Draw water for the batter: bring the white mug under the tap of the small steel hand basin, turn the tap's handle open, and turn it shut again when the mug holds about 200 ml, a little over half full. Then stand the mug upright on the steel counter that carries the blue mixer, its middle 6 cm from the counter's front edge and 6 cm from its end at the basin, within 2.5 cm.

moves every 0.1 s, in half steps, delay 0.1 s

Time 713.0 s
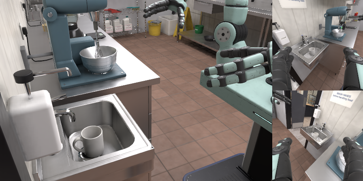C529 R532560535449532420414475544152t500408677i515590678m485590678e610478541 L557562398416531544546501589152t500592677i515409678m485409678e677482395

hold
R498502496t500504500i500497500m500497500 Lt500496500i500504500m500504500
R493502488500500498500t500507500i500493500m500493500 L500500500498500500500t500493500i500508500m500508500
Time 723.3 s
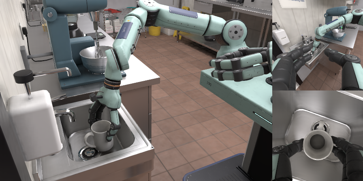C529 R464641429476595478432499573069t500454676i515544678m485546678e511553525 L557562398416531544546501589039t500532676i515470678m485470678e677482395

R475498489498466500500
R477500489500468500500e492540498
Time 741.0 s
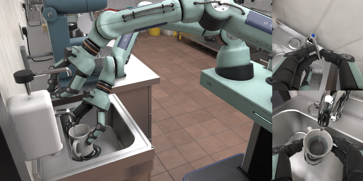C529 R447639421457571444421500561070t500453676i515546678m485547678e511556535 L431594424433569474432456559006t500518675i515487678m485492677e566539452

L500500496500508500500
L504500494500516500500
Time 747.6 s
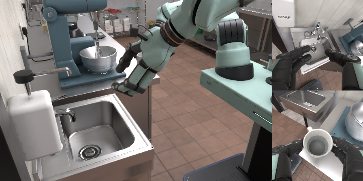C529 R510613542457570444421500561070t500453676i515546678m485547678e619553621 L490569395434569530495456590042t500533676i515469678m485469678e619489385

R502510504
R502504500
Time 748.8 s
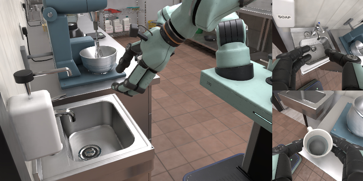C529 R511616542457570444421500561070t500453676i515546678m485547678e619555622 L490569395434569530495456590042t500533676i515469678m485469678e619489385

R500496502
hold
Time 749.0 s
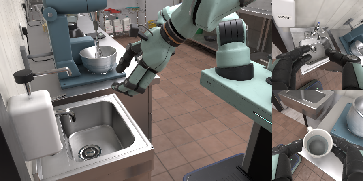C529 R511616542456570444421500561070t500453676i515546678m485547678e619555622 L491569395434569530495456590042t500533676i515469678m485469678e619489385

R500498500
hold
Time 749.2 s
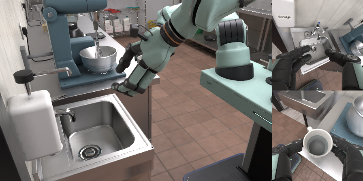C529 R510616543457571444421500561070t500453676i515546678m485547678e619555622 L490569395434569530495457590042t500533676i515469678m485469678e619489385

hold
hold
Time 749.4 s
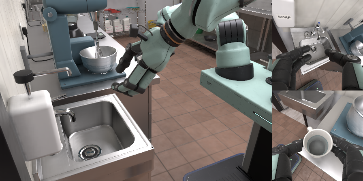C529 R511616542457571444421500561070t500453676i515546678m485547678e619555622 L490569395434569530495456590042t500533676i515469678m485469678e619489385

R500500500t500514498i500488499m500488499
R500500500500502498500t500501500i500499500m500500501
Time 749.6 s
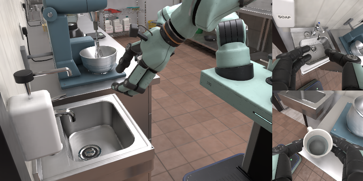C529 R511616542457571444421500561070t500453676i515546678m485547678e619555622 L490569395434569530495457590042t500533676i515469678m485469678e619489385

Rt500499500i500501500m500501500
R500500500500498500500
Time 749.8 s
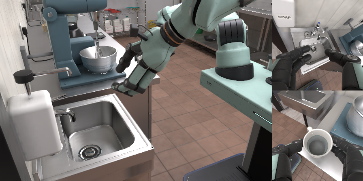C529 R511616543457571444421500562073t500452677i515547679m485548678e619554622 L490569395434569530495457590042t500533676i515469678m485469678e619489385

R500500500500498502500t500500499i500501500m500501500
Rt500499500i500501500m500501500
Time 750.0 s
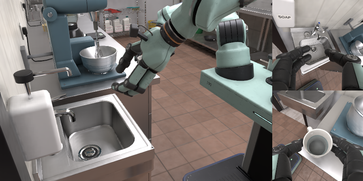C529 R511616543457571444421500561075t500451677i515548678m485549678e619555622 L490569395434569530495456590042t500533676i515469678m485469678e619489385

R502494502t500496500i500505500m500505500
R506488506t500491501i500508500m500508500e512520503
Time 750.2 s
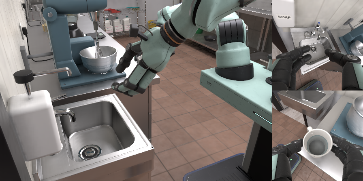C529 R511616543457571444421500561076t500450676i515548678m485549678e619554622 L490569395434569530495456590042t500533676i515469678m485469678e619489385

R511478511t500489500i500510500m500510500e518554509
R513468517t500489500i500511500m500511500e523572511
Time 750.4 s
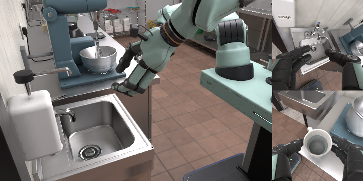C529 R511614543457571444421500561086t500445677i515553679m485554678e621560623 L490569395434569530495456590042t500533676i515469678m485469678e619489385

R515460523t500491500i500510500m500510500e520570507
R519454527m500506500e516566503
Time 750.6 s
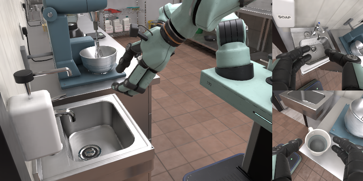C529 R513609546456571444421500561102t500437677i515561679m485562678e624567623 L490569395434569530495456590042t500533676i515469678m485469678e619489385

R521450527e514554501
R521448527e510538499
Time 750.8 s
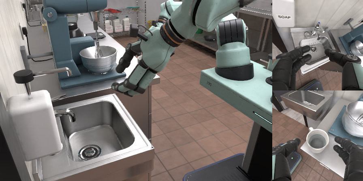C529 R515605549456571444421499561107t500434677i515564679m485564678e626573623 L490569395434569530495456590042t500533676i515469678m485469678e619489385

R519454525e506528502
R515462519e500518500
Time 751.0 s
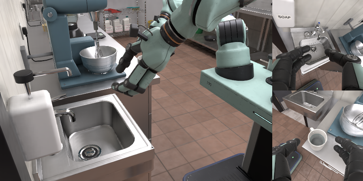C529 R518600552456571444421499562108t500434677i515564679m485564678e627577623 L490569395434569530495456590042t500533676i515469678m485469678e619489385

R509474514e498508500
R506484508e500502500
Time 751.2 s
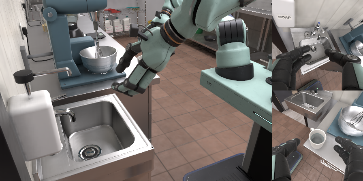C529 R519596554456571444421499562108t500434677i515564679m485564678e627578623 L490569395434569530495456590042t500533676i515469678m485469678e619489385

hold
hold
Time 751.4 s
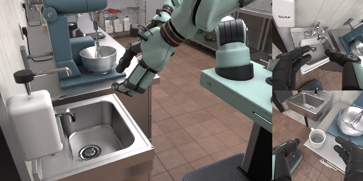C529 R520595554456571444421500561108t500434677i515564679m485564678e627578623 L490569395434569530495456590042t500533676i515469678m485469678e619490385

R500498500
hold
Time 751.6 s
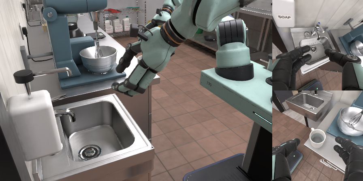C529 R520595554457571444421500561108t500434677i515564679m485564678e627578623 L490569395434569530495456590042t500533676i515469678m485469678e619490385

R500500500
hold
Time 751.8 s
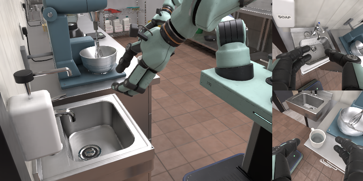C529 R520595554457571444421500561108t500434677i515564679m485564678e627578623 L490569395434569530495456590042t500533676i515469678m485469678e619490385

hold
hold
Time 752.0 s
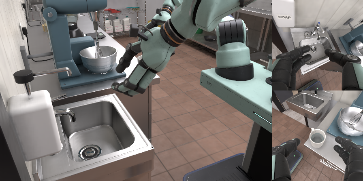C529 R520595554457571444421500561108t500434677i515564679m485564678e627578623 L490569395434569530495456590042t500533676i515469678m485469678e619490385

hold
hold
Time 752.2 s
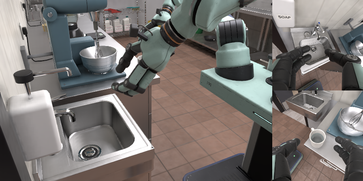C529 R520595554457571444421500561108t500434677i515564679m485564678e627578623 L490569395434569530495456590042t500533676i515469678m485469678e619490385

hold
hold
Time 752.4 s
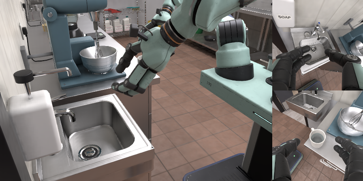C529 R520595554457571444421500561108t500434677i515564679m485564678e627578623 L490569395434569530495456590042t500533676i515469678m485469678e619490385

hold
hold
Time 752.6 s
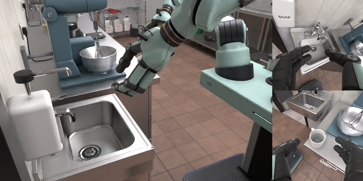C529 R520595554457571444421500561108t500434677i515564679m485564678e627578623 L490569395434569530495456590042t500533676i515469678m485469678e619490385

hold
hold
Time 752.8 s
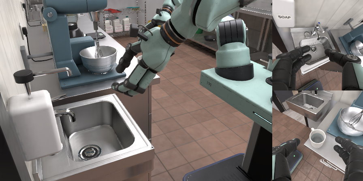C529 R520595554457571444421500561108t500434677i515564679m485564678e627578623 L490569395434569530495456590042t500533676i515469678m485469678e619490385

hold
hold
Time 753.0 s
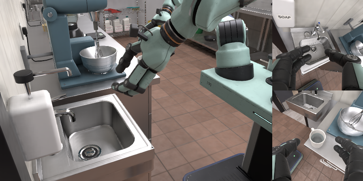C529 R520595554457571444421500561108t500434677i515564679m485564678e627578623 L490569395434569530495456590042t500533676i515469678m485469678e619490385

done
